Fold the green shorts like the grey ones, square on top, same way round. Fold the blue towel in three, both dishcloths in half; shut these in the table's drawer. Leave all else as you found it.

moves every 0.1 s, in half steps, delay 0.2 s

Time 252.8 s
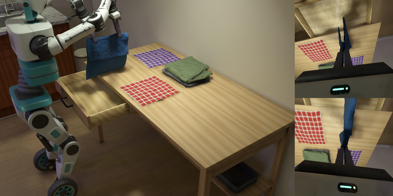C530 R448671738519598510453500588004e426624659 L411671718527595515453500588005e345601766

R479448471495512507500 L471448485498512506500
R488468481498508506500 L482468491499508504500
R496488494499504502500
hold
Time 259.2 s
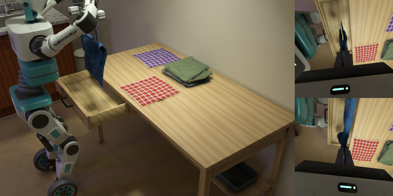C530 R421658673504600494584500554004e426606603 L398658708511598482584500554004e346614776

R506522500 L506520500
R512542502 L512542502
R515552501502502501500e507518492 L515552501501500503500
R515550501 L514552503
R515550501 L514550503
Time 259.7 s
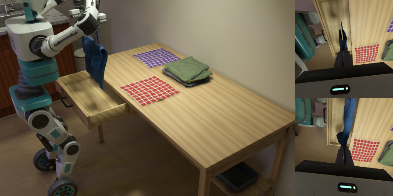C530 R423664673504600494584500554004e427608603 L400664709511598483584500554004e346616777

R514550503 L514550503e505516504
R514550503 L514552503502502501500
R514550503 L514550503
R514548503 L511548504
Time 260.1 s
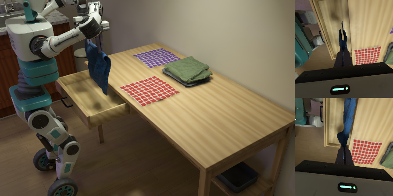C530 R426675673503600494584500554004e429612602 L403675709510598483584500554004e348621777

R511546506502500501500 L511546506
R509544505e506514502 L510544508502500501500
R511544506e506512506 L510544508
R511544506e507512505 L511544506
